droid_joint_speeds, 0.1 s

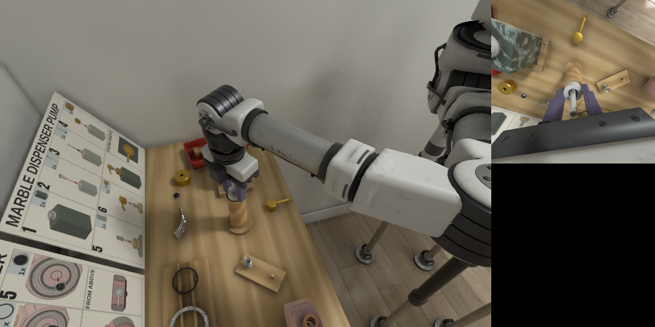R joints -72 100 89 108 80 88 -90, 694 143 145, -1 0 -100, -81 59 0, 33. Torso joints 635. Base. Camera 604 512 644, 11 -67 -74, -99 -10 -6

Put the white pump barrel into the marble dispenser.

[0.00, 0.00, 0.00, 0.00, 0.00, 0.00, 0.00, 1.00, 0.000, 0.000, 0.000, 0.00]
